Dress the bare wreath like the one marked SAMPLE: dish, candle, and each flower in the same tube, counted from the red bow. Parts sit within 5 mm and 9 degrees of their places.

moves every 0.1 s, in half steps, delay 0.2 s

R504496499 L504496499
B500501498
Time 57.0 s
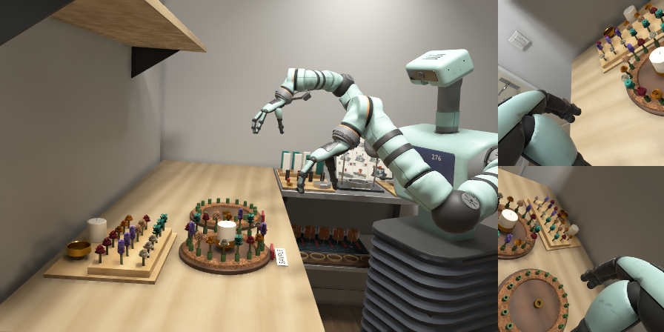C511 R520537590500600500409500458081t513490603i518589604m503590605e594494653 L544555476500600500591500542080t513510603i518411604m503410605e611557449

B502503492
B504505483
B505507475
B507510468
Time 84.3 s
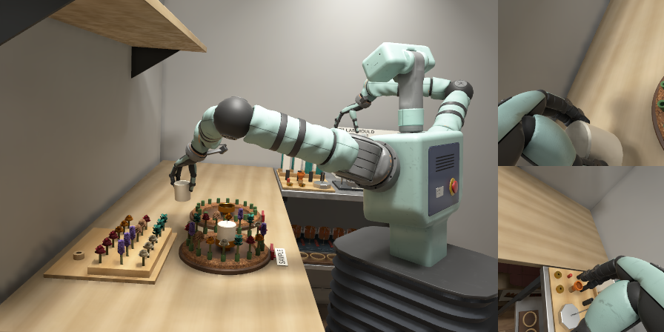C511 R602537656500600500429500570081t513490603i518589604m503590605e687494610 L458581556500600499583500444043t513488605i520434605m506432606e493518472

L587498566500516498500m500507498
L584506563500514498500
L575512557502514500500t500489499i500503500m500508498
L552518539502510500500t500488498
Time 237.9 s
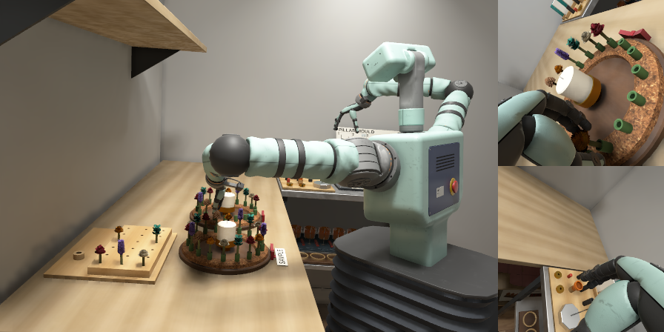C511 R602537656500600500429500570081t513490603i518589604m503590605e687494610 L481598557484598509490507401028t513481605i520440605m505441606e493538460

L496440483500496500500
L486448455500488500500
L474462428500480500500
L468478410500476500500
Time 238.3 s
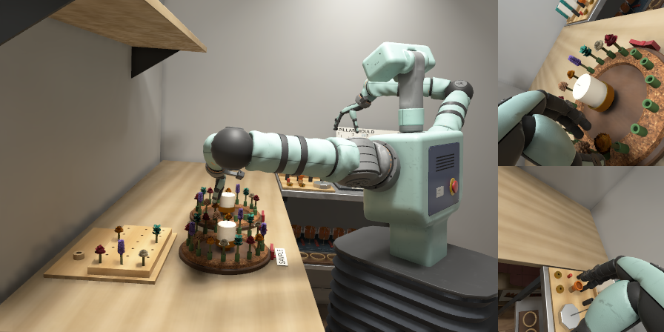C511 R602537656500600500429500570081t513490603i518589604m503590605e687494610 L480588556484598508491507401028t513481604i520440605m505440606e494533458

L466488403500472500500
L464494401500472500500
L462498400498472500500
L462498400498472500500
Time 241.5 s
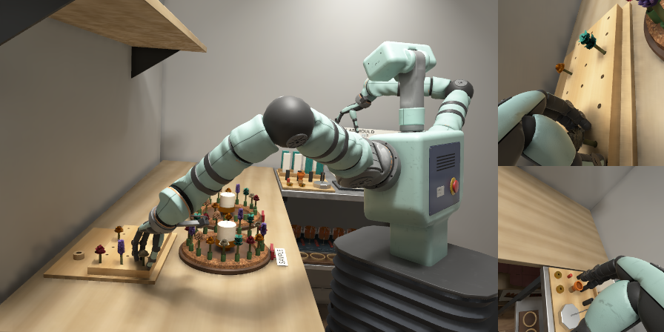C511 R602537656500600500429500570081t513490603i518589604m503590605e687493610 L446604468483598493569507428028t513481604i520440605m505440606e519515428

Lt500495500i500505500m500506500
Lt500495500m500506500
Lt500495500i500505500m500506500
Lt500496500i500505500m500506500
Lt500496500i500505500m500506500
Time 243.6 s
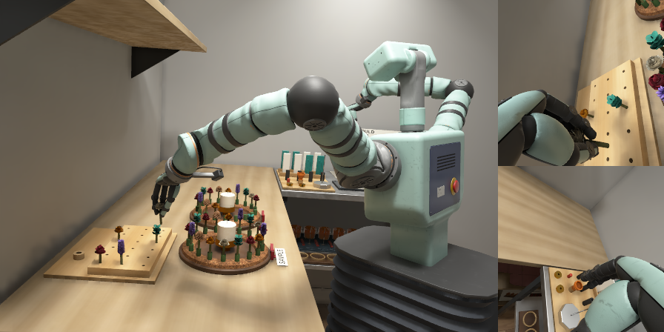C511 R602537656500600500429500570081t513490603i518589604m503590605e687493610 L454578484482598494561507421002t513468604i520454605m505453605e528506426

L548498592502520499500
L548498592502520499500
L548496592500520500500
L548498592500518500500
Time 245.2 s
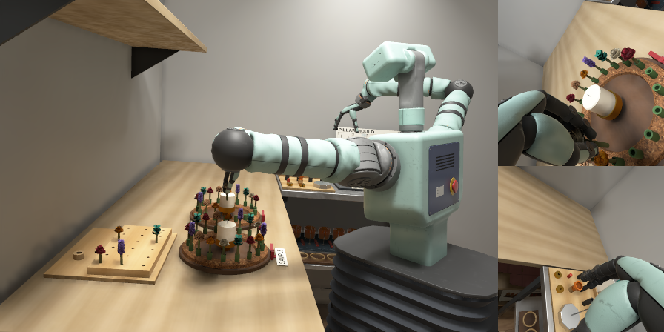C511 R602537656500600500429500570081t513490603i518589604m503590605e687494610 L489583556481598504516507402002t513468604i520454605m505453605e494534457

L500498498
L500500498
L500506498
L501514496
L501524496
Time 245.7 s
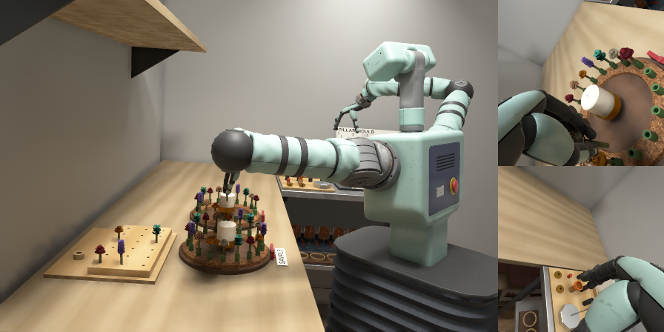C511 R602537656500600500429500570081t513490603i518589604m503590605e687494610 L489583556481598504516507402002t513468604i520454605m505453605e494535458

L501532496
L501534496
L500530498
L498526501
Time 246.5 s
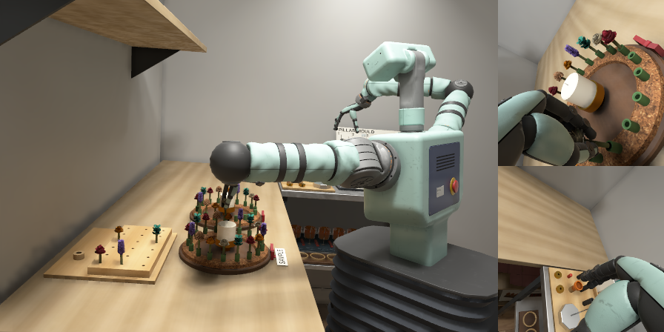C511 R602537656500600500429500570081t513490603i518589604m503590605e687494610 L489595556482598504516507401002t513468604i520454605m505453605e494541459

L505512497
hold
L502500499
hold
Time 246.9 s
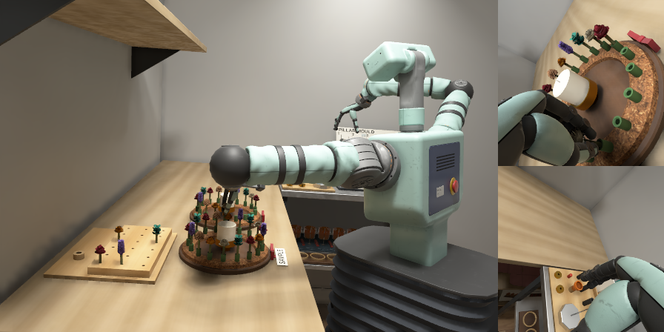C511 R602537656500600500429500570081t513490603i518589604m503590605e687494610 L489599556481598504516507402002t513468604i520454605m505453605e494543459

hold
L500496498
L500494498t500503500i500497500m500497500
Lt500509500i500491500m500491500
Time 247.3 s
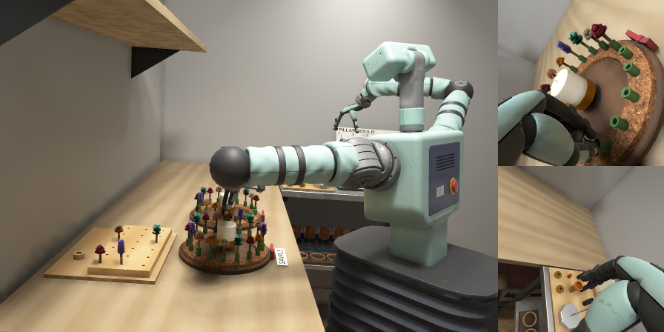C511 R602537656500600500429500570081t513490603i518589604m503590605e687494610 L489599556481598504516507402002t513468604i520454605m505453605e494544459

L502494499t500513500i500487500m500488500
L502494499m500490500
L500492498
L500480498
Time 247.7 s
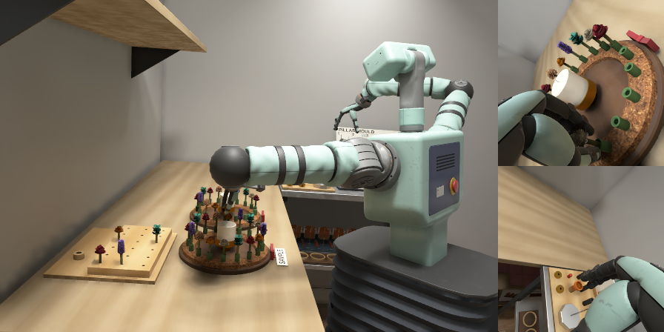C511 R602537656500600500429500570081t513490603i518589604m503590605e687494610 L489599556481598504516507402017t513475604i520446605m505446605e494543459

L500464498
L498452493500498500500
L490444483500496498500
L472450462501488496500
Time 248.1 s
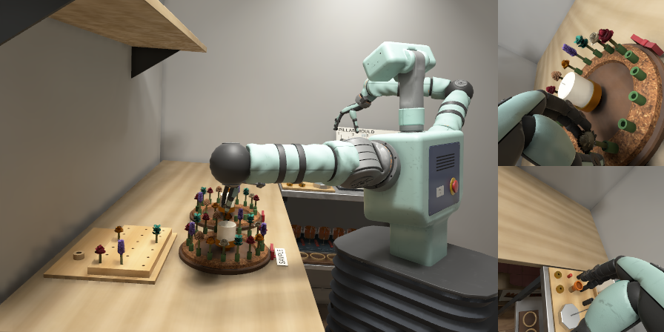C511 R602537656500600500429500570081t513490603i518589604m503590605e687494610 L489595556481598504516507402028t513481604i520440605m505440605e494541459

L454464442501480494500
L444478427502478492500
L439488421502476492500
L437494421500474492500
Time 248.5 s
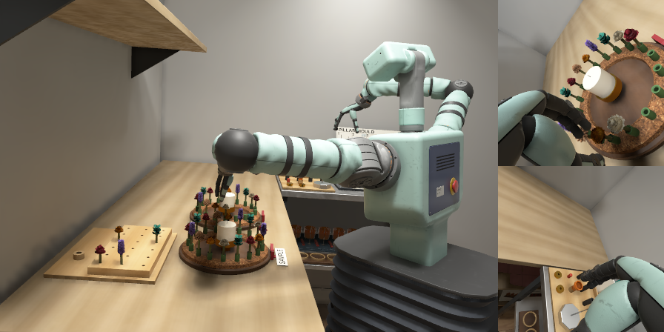C511 R602537656500600500429500570081t513490603i518589604m503590605e687494610 L483585548484599503525507403028t513481604i520440605m505440605e497532451

L437498421500474492500
L437498421500474492500
L439498421500472492500
L439498420499472494500
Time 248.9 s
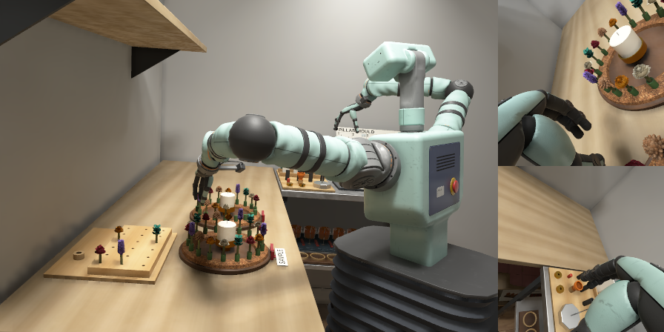C511 R602537656500600500429500570081t513490603i518589604m503590605e687494610 L469584531490599501543506410028t513481604i520440605m505440605e504524441

L437500419499474494500
L440506424499476494500
L448512434501478494500
L466520455501484496500
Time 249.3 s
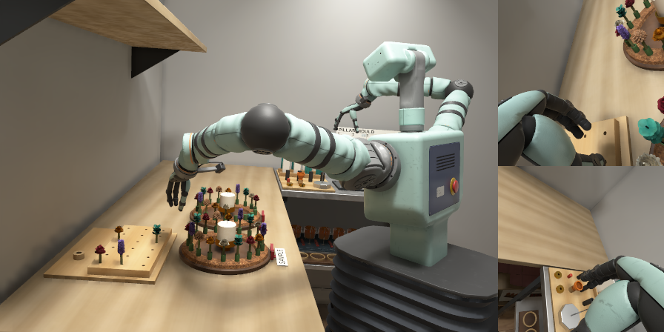C511 R602537656500600500429500570081t513490603i518589604m503590605e687494610 L455584513496600500561502421028t513481604i520440605m505440605e509519436

L481522475499492498500
L493512488
hold
hold
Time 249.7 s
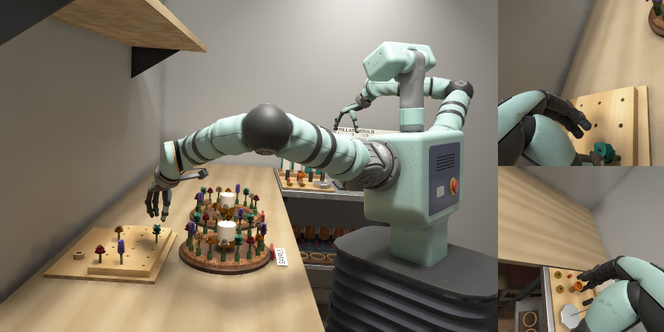C511 R602537656500600500429500570081t513490603i518589604m503590605e687494610 L446589503500600500570500429028t513481604i520440605m505440605e509520436

hold
hold
L502506500
L502516500
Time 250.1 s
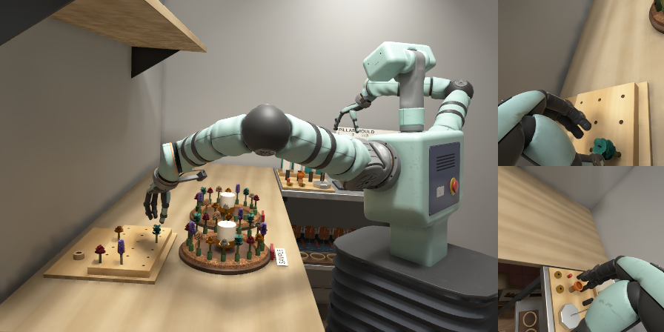C511 R602537656500600500429500570081t513490603i518589604m503590605e687494610 L446589503500600500570500429028t513481604i520440605m505440605e509520436

L502524500
L504528501
L502524500
L502516499
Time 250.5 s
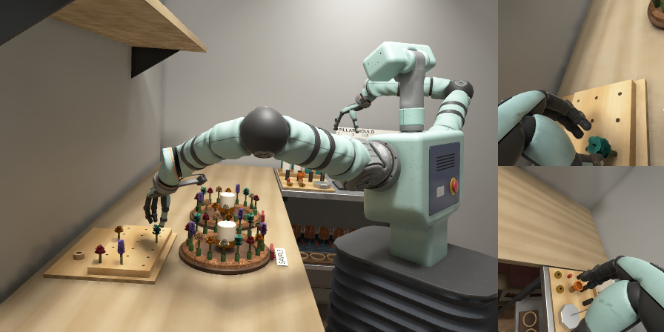C511 R602537656500600500429500570081t513490603i518589604m503590605e687494610 L446593503500600500570500429028t513481604i520440605m505440605e508522436

hold
hold
L502496500
hold
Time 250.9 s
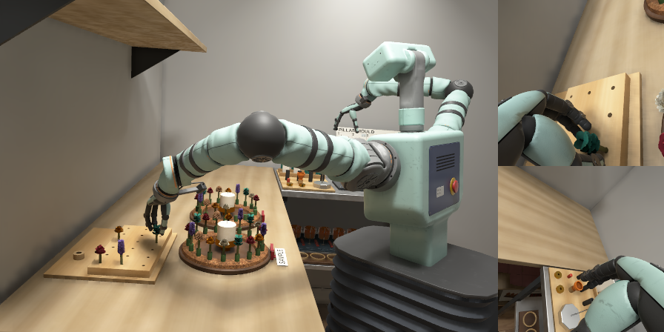C511 R602537656500600500429500570081t513490603i518589604m503590605e687494610 L446598503500600500570500429028t513481604i520440605m505440605e508523437

Lt500497500i500502500m500502500
Lt500492500i500508500m500508500
Lt500498500i500501500m500501500
Lt500496499i500502499m500502499
Lt500498500i500504500m500504500
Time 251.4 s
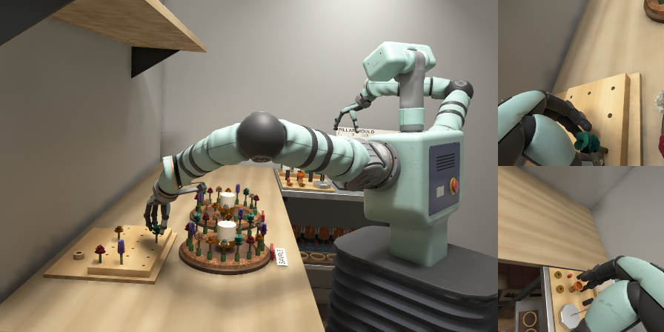C511 R602537656500600500429500570081t513490603i518589604m503590605e687494610 L446597503500600500570500429023t513478604i520443605m505443605e507524437

Li500504500m500504500
Lt500498501m500504501
Lt499500500i500499500m501500500
Lt500496499i500501500m500501499
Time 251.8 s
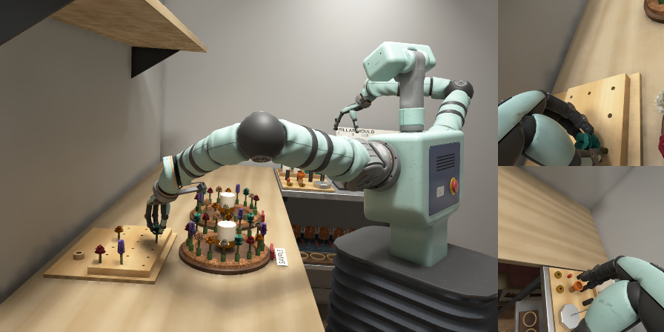C511 R602537656500600500429500570081t513490603i518589604m503590605e687494610 L446597503500600500570500429016t513475604i520447605m505447605e507524437

hold
L502496499t501495499i500503499m500503499
L502484499
L502468499
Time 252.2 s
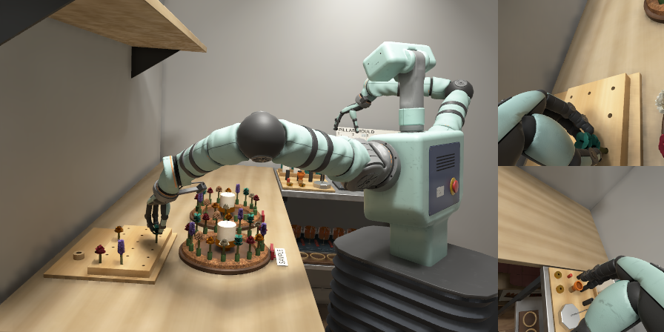C511 R602537656500600500429500570081t513490603i518589604m503590605e687494610 L446597503500600500570500429015t513474604i520447605m505447605e507524437

L504448501
L509430506
L520418519500502500500
L534416531500506500500
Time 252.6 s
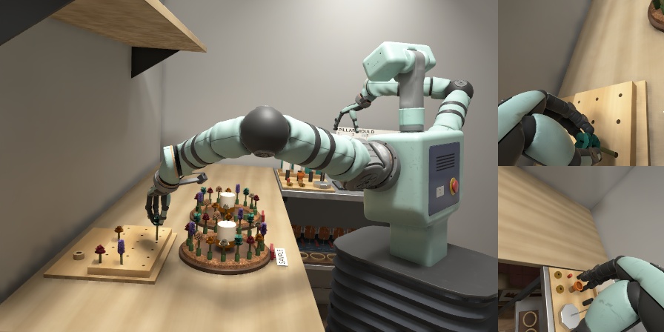C511 R602537656500600500429500570081t513490603i518589604m503590605e687494610 L447589503500600500570500429014t513474604i520448605m506448605e509521436

L548432549500510500500
L561454564500512500500
L569476572500514500500
L571490573500514498500
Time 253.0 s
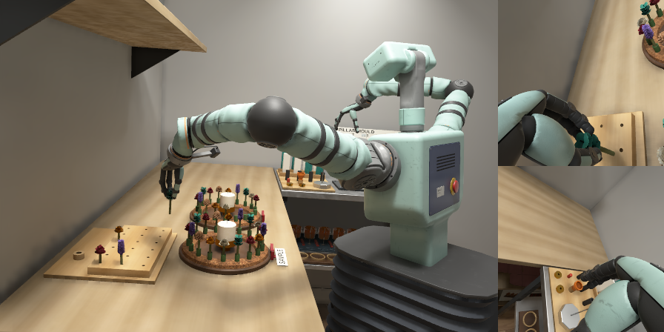C511 R602537656500600500429500570081t513490603i518589604m503590605e687493610 L455574512499600500566500425014t513474604i520448605m506448605e512516435

L571496575502514499500
L571498575502514500500e468526531
L572496575500514500500e463526541
L572496575500514498500
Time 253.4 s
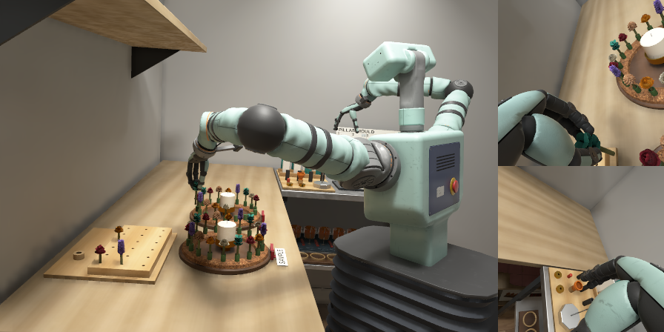C511 R602537656500600500429500570081t513490603i518589604m503590605e687493610 L470572529499600500558500419014t513474604i520448605m506448605e507520438

L573500573502514499500
L571502573502514500500
L568506570500514500500
L561512562500512500500
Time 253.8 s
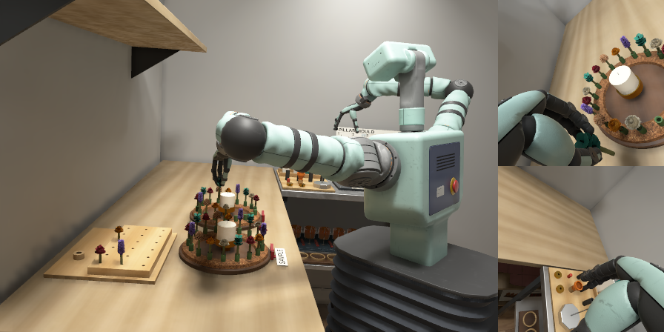C511 R602537656500600500429500570081t513490603i518589604m503590605e687493610 L486572545499600500549500413014t513474604i520448605m506448605e499526449

L543520543500508500500
L523522522
L511512507502502499500
L504502499
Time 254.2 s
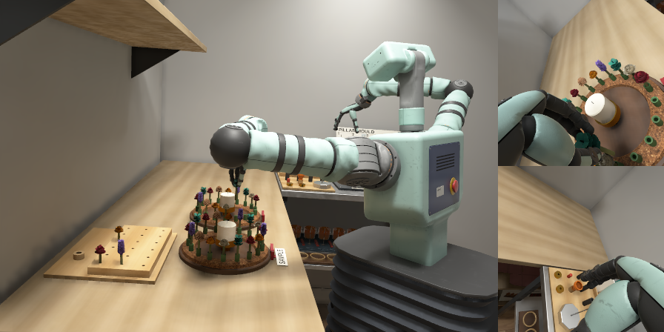C511 R602537656500600500429500570081t513490603i518589604m503590605e687493610 L497576557499600499543500410014t513474604i520448605m506448605e493533462

hold
hold
L502514499500500502500
L507530498497500503500
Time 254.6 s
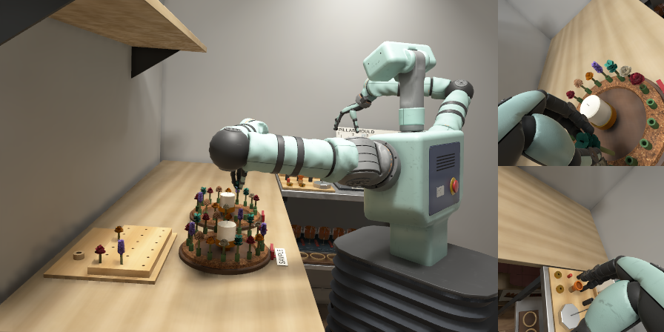C511 R602537656500600500429500570081t513490603i518589604m503590605e687493610 L498578558500600500542500409014t513474604i520448605m506448605e492535463

L505540497
L500542498
L498534500
L496524501
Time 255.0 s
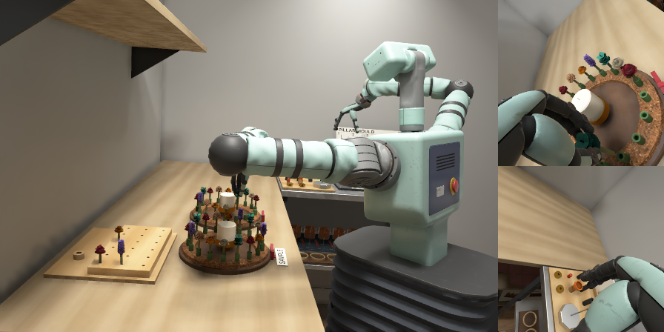C511 R602537656500600500429500570081t513490603i518589604m503590605e687493610 L498585558498600499542500409014t513474604i520448605m506448605e492538464

L498518501
L500516498
L503514497
L502510499
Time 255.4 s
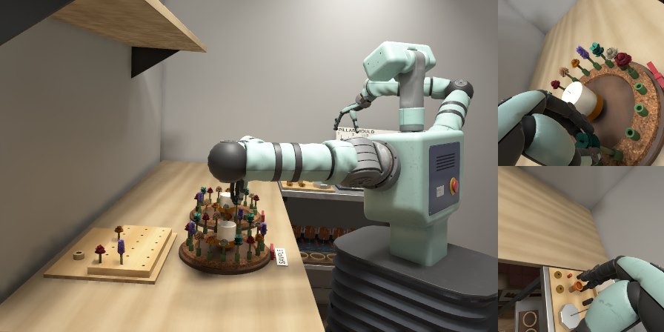C511 R602537656500600500429500570081t513490603i518589604m503590605e687493610 L498591558499600499542500409014t513474604i520448605m506448605e492542464

hold
L500500498
hold
hold
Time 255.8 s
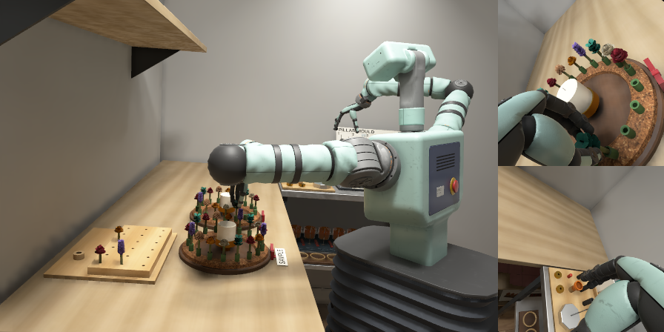C511 R602537656500600500429500570081t513490603i518589604m503590605e687493610 L498593558498600499542500409014t513474604i520448605m506448605e492543464

L500496498t500496499i500501500
L500494498t500499500m500501500
Lt500501500i500499500m500499500
Lt500502500i500499500m500499500
L502494499t500502500i500498500m500498500
